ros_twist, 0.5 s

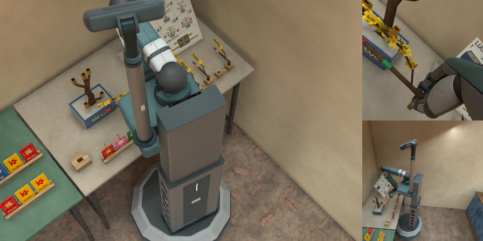R 316 44 172, -5 -2 -100, 99 13 -5, 6, tips 15 34 124, 20 57 126, 4 54 125. Base. Camera -871 437 2172, 43 -22 -88, -46 -89 -1

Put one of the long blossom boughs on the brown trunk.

twist: {linear: {x: 0.008, y: 0.262, z: 0.032}, angular: {x: 0.03, y: 0.07, z: 0.73}}
gripper: {position: 0.000}
thumb: {thumb_x: 0.000, thumb_y: 0.000, thumb_z: 0.000}
index: {index_x: 0.000, index_y: 0.000, index_z: 0.000}
middle: {middle_x: 0.000, middle_y: 0.000, middle_z: 0.000}
cmd_vel: {linear: {x: 0.000, y: 0.000}, angular: {z: 0.000}}
